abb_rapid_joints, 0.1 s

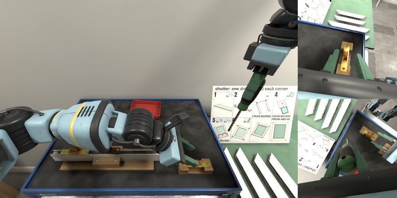R joints 123 51 -82 104 -70 111 -165, 408 -265 282, -1 -1 -100, -69 73 0, 33. L joints 89 19 -88 114 -108 44 6, 341 -133 88, 1 -76 -65, -100 1 -3, 40. Torso joints 502. Base. Head 0 38. Camera 121 0 480, 79 0 -61, 0 -100 0
T_ROB_R: MoveAbsJ [122.7,50.6,-81.6,104.0,-69.7,110.8,-165.3], vmax, fine, tool0;
T_ROB_R: g_MoveTo 32.9;
T_ROB_L: MoveAbsJ [88.7,19.2,-88.1,114.3,-107.9,43.7,5.6], vmax, fine, tool0;
T_ROB_L: g_MoveTo 39.8;
Set_torso [502.0];
Set_base [0.0,0.0,0.0];
Set_head [0.1,37.9];

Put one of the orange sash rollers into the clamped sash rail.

T_ROB_R: MoveAbsJ [122.6,50.6,-81.6,103.9,-69.7,110.8,-165.3], vmax, fine, tool0;
T_ROB_R: g_MoveTo 1.4;
T_ROB_L: MoveAbsJ [88.3,18.4,-88.3,113.7,-109.0,43.7,6.2], vmax, fine, tool0;
T_ROB_L: g_MoveTo 29.8;
Set_base [0.0,-0.1,0.0];
